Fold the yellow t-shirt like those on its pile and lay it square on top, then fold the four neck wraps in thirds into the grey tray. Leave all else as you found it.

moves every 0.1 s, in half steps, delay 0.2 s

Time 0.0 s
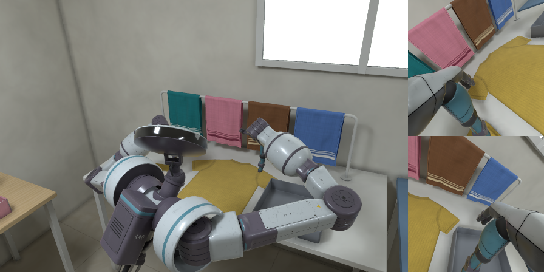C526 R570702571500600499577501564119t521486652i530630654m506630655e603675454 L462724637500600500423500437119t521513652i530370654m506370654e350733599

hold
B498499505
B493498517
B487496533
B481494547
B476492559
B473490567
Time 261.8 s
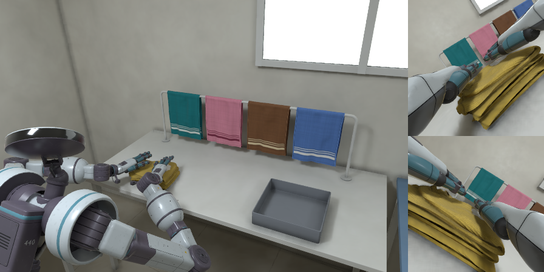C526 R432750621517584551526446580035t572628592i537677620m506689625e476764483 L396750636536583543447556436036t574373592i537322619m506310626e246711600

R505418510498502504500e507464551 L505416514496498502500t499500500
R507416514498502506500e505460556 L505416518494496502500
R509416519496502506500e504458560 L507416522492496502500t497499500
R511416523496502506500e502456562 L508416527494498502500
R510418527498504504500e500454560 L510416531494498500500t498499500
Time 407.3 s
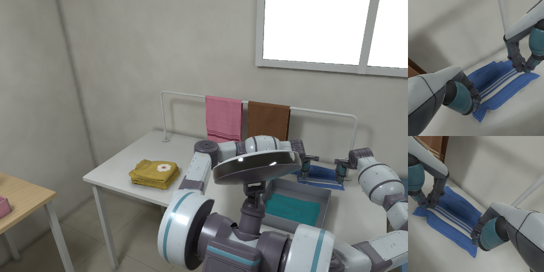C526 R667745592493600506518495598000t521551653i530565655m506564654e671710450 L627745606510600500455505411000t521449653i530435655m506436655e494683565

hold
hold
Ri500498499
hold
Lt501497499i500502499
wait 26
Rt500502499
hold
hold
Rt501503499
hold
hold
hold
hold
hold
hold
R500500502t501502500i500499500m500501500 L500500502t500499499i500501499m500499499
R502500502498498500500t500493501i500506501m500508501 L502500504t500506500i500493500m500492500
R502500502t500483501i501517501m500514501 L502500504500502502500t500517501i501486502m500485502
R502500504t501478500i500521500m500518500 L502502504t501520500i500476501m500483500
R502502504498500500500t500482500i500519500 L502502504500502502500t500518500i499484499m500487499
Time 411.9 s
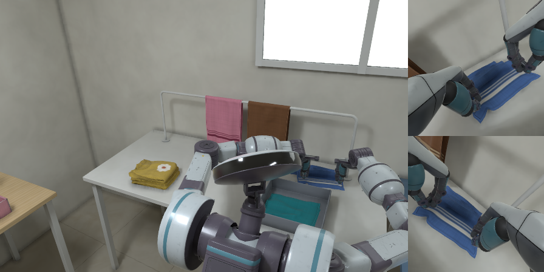C526 R667745593493600506517496598000t521548653i531569655m506568655e671710451 L627745606509600500455505411000t520452653i531431655m506432654e494683565

R502502504i499509499m500511499 L504502504498502502500t500510500i499491499m500489500
R502502502498498498500t500496500i499502499m500507500 L504502506498502502500
R502502502m500504500 L502504504500504502500t501501500m500496500
R502502502498498500500t501500500 L502504502
R502502502 L502504504500502500500
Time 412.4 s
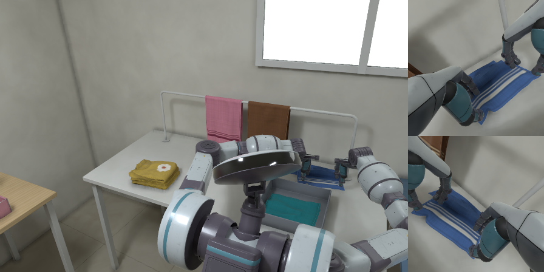C526 R668746594494600504516497599040t521527653i530589655m506588654e670709452 L628745607507600499453503412040t521473653i530411655m506412655e496683565

R502502504498498498500 L502504504500502502500
L502504502500502502500e504494498
R500504502 L502504502498502502500
R502504500498500500500 L500504502498502502500
R500506502498498500500 L500506502
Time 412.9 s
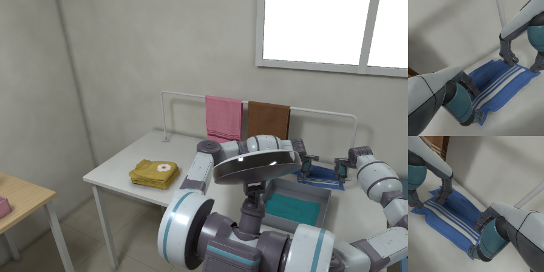C526 R668746594495600503515498599040t522527653i530588654m506588654e669709454 L628747608506600499451502413040t521472653i530411655m506412654e497683564

R500504502 L500506502500502500500
R502508500 L500508502
R502510500 L500510500
R502512500 L500510500
R500512502498500500500 L500512500
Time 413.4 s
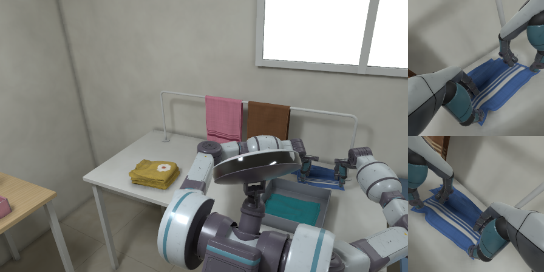C526 R668748594495600502514499599040t522527653i530588654m506588654e669709454 L628748609505600498450501414040t521472653i530411655m506412654e498683564

R500514502 L500512502498500500500
R500514500 L500514502
R500512500 L500510500
R500508500 L502508498
R500506500
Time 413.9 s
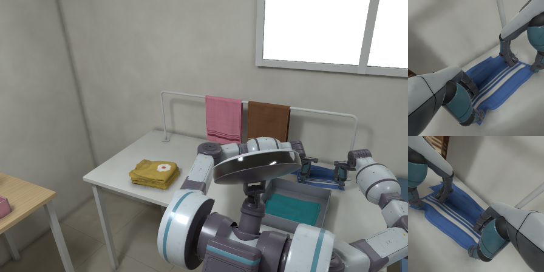C526 R668751595495600501514500599040t522527653i530588654m506588654e668711455 L628751609505600497450500414040t521472653i530411655m506412654e498685564

L500504500m500500501
Li500501499
hold
Rt500502500i500499500m500499500 L500504500498500502500t500498500i500503500m500501501
R500504498496500500500t500505500i500496500m500496500 L500506498496500504500t500495500i500504500m500504500
R500504498494500502500t500505500 L498506498494500504500m500505500
R500504498t500505500i500496500m500496500 L498506496t500496500i500505500m500504500
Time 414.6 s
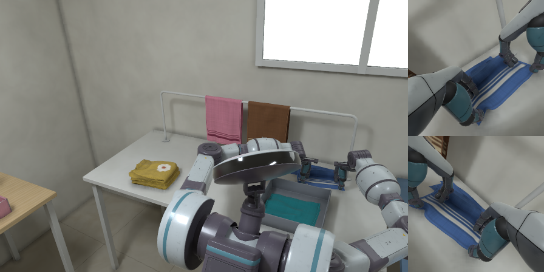C526 R668752595495600501514500599040t522528653i530588654m506588654e668711455 L628752609505600497450500414039t522472653i530413654m506412654e498686564

R500504496498500500500t500505500i500496500m500496501 L496506496t500497500m500504500
R498504494498500500500i500496500 L496506494498500502500t500497500i500504500m500503501
R498506494t499504500i500496500m500496501 L496506496t500496500i500505500m500503501
R500506494t499504500i500496500m500496500 L496508496m500503501
R500506494t500505500i500496500m500496500 L496508496t500496500i500504500m500504501
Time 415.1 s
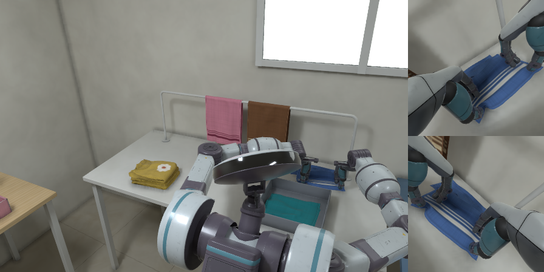C526 R668752594495600498514503599026t522535653i530582654m506582654e668710455 L627752608504600495450497414027t522466653i530419654m506419654e498686564

R500506494496500502500t500505500i500495500m500496501 L496508494498500502500t499496500i500505500m500504501
R500506494t500505500i500495500m500497501 L496508494t499496500i500505500m500504501e496494500
R502506494t500505500i500495500m500497501 L496508496t500496500i500505500m500504500
R502506492t500505500i500495500m500496501 L496508496t500496500i500505500m500504500
R500506492t500505500i500495500m499496501 L496508496496500502500t500496500i500505500m500504501
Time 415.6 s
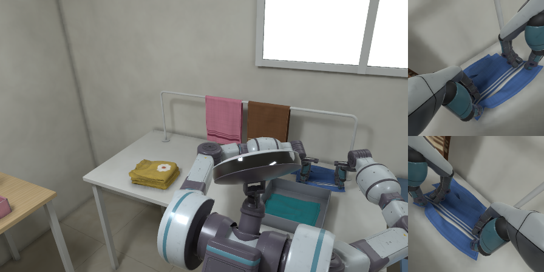C526 R668752592494600497514504599011t522542653i530575655m506574654e668710455 L627752606503600494450497414013t521460653i530427655m506427654e498685564

R500508494t500505500i500495500m499496500 L494508496t500495500i500505500
R502508496498502500500t500505500i500495500m500495500 Lt500495500i500505500m499504501
R502506496t500505500i500494500 L496508498t500495500i500505500m499504501
R502508496498500500500t500507499i500493499m500496500 Lt500495500i500505500m500504501
R504508498t500503499i500497499m500495500 Lt500495500m500504500
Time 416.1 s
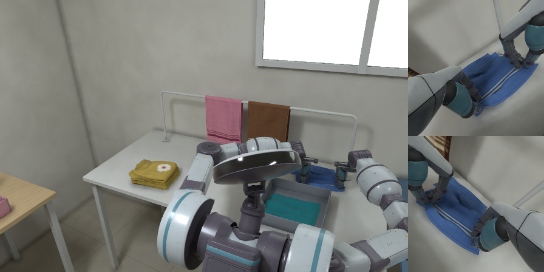C526 R667752590494600496514505599000t522548654i530568655m506567654e669711453 L626752604502600493449495414000t522454653i530435655m506434654e497685564

Rt500506498i500496498m500499499 Lt500493499
Rt500512496i499491497m500497498 Lt500494499i499503499m500501500
Rt501518494i499487496m500497498 Lt500490497i499506498m500502499
Rt502522492i499484494m500494497 Lt501484494i499510496m500504498
Lt502480493i499513495m501505498
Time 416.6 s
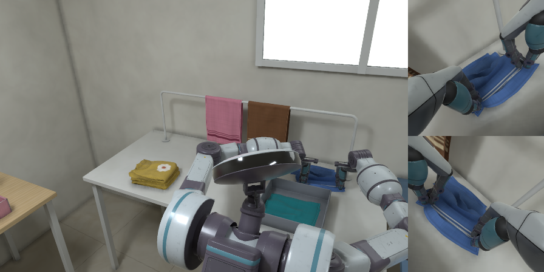C526 R668752590494600496514505599000t521548654i530567656m506566655e669710453 L626752604502600493449495414000t522452654i530438655m506439654e497685564

Lm501505498
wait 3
R500506500 L500504502
R500502500 L500502502
R502498500 L500498502
R502494500 L500494502
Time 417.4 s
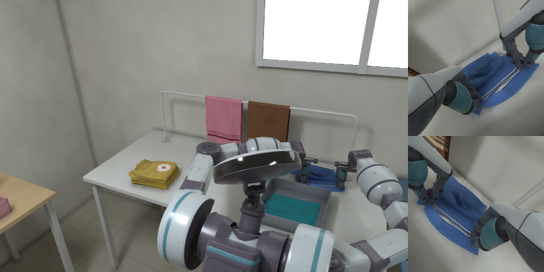C526 R668752590494600496514505599000t521548654i530566655m505565654e669710453 L626752604502600493450495414000t521450654i530438655m506441654e497685564

R500490500i499486495e504490500 L500490500
R498488500e504488500 L500488500
R500486500m501495498 L498488500
R500486500 L500486500
R500486500 L500486498
